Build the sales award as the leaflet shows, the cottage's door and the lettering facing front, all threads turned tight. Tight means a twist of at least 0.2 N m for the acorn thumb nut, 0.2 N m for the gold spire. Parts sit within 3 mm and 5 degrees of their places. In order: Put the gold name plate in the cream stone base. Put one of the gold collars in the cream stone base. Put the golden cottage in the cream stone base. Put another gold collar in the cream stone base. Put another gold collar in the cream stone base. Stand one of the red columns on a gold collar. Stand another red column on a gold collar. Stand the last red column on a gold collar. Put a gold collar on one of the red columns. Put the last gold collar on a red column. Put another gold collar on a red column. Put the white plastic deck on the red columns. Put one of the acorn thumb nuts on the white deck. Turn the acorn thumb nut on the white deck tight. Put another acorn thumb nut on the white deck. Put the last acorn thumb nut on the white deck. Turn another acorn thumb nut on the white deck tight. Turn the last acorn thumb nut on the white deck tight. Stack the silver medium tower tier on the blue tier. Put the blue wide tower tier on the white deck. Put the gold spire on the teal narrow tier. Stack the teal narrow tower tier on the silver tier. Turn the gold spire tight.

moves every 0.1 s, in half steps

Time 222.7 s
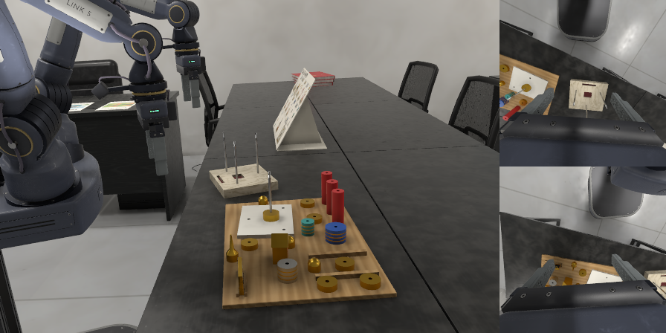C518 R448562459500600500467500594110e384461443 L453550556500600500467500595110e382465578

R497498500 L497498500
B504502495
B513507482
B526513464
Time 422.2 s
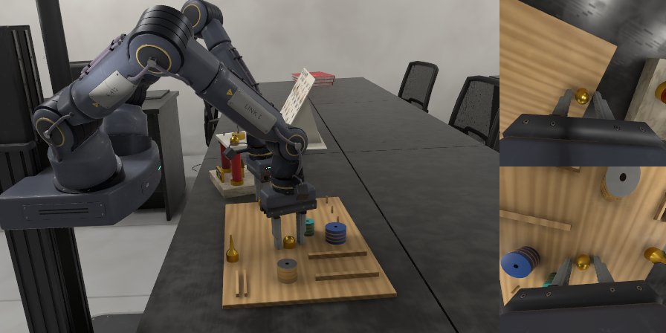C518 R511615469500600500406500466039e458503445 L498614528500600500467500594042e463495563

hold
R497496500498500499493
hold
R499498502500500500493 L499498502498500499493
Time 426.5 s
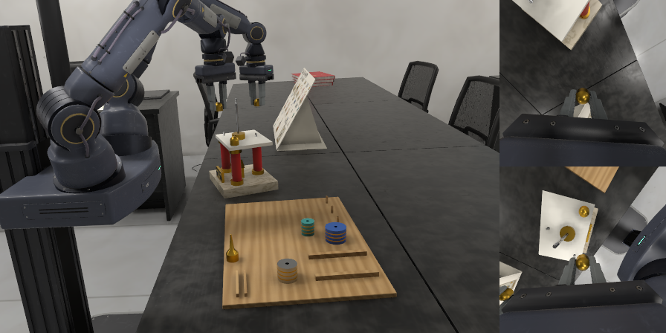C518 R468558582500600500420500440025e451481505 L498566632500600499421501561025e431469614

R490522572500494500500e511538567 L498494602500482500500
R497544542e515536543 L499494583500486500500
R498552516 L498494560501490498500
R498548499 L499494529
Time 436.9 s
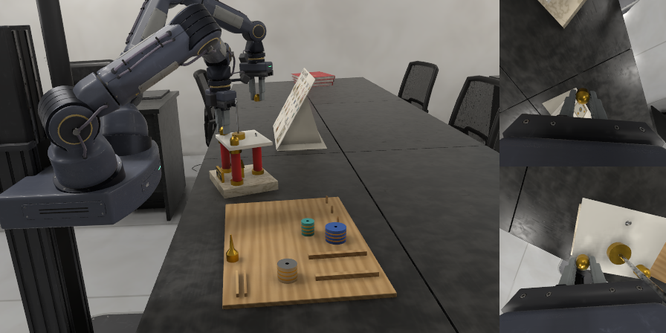C518 R470579589500600500557499418025e464500513 L498565648501600500415501553025e433472618

R498498499500620500495
R498498499501620498500
R498498499501618498500
R498498499500618500500
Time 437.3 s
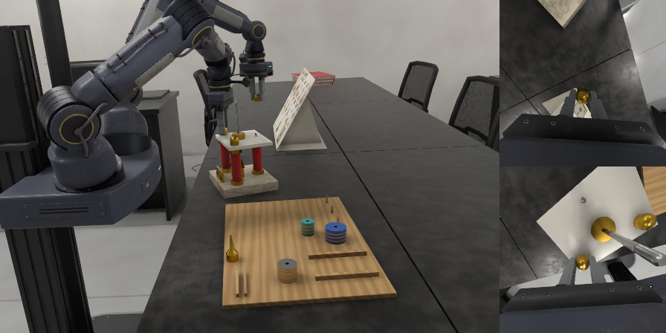C518 R470579589500600500478500403025e460495515 L498565648501600500415501553025e433472618

R498498499500620500500e481482513
R498498499500620500500
R498498499500618500500
R498498499500620500500
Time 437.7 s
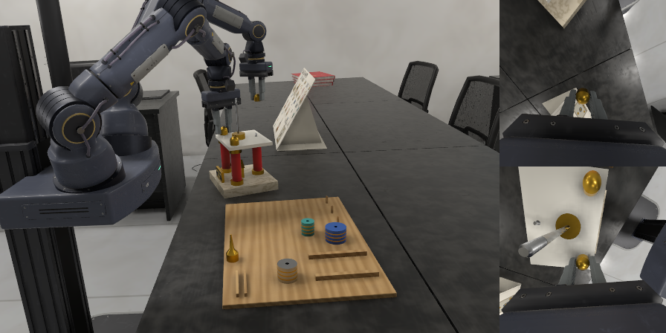C518 R470579589500600500408500461025e456491517 L498565648501600500415501553025e433472618

R498498499500620500500
R498498499500620500500
R498498499500616500500
R498498499500620500500
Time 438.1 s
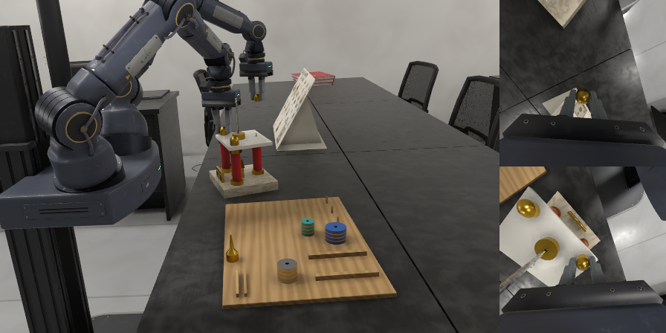C518 R470579589500600500410500543025e450486521 L498565648501600500415501553025e433472618

R498498499500618500500
R498498499500618500500e475488517
R498498499500620500500
R498498499501618498500
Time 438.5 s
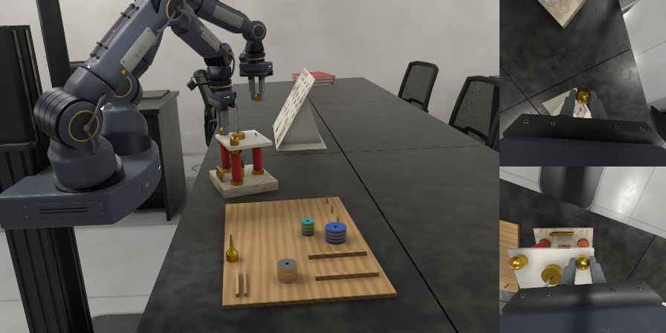C518 R470579589500600500461500592025e444483525 L498565648501600500415501553025e433472618

R498498499501616498500
R498498499500618500500
R498498499500618500500
R498498499500618500500
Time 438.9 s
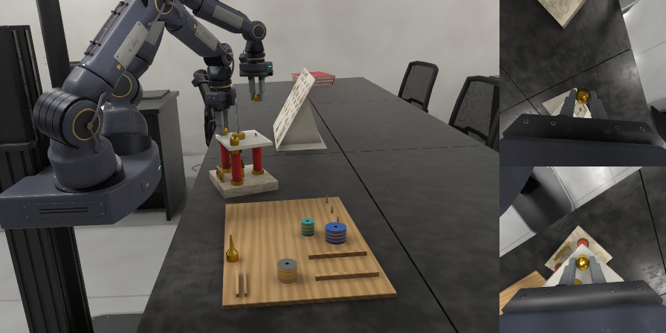C518 R470579589500600500551500586025e437481529 L498565648501600500415501553025e433472618

R498498499500620500500
R498498499501620498500
R498498499500618500500
R498498499500612500510
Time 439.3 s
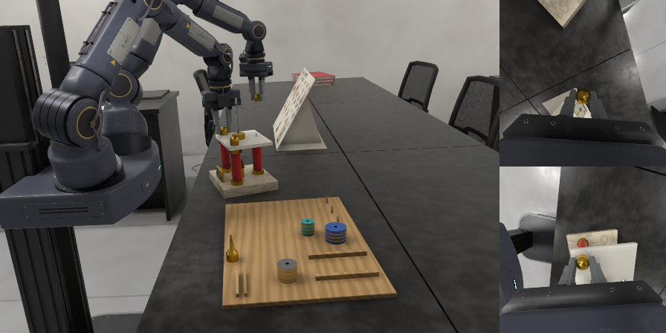C518 R470579589500600500598500519025e430480534 L498565648501600500415501553025e433472618

R498498499498572499508
R498498499498532499500
R498498499501506498500
hold
